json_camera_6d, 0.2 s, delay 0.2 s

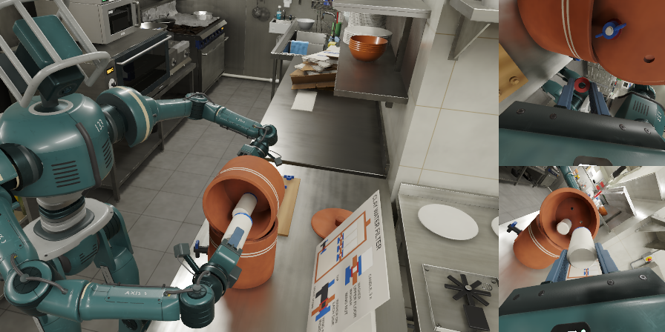R -38 171 911, 27 -40 88, 47 -74 -48, 48. L -43 56 1316, -52 78 -35, -33 -57 -75, 28. Base. Camera 919, 4 -86 -51
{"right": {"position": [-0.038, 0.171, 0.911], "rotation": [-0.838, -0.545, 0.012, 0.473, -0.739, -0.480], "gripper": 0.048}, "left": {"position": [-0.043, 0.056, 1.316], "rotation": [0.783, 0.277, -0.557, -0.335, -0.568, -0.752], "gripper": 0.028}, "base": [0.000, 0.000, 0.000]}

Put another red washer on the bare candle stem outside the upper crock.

{"right": {"position": [-0.038, 0.171, 0.911], "rotation": [-0.838, -0.546, 0.010, 0.474, -0.736, -0.483], "gripper": 0.039}, "left": {"position": [-0.005, 0.036, 1.282], "rotation": [0.774, 0.630, 0.064, 0.419, -0.435, -0.797], "gripper": 0.000}, "base": [0.000, 0.000, 0.000]}
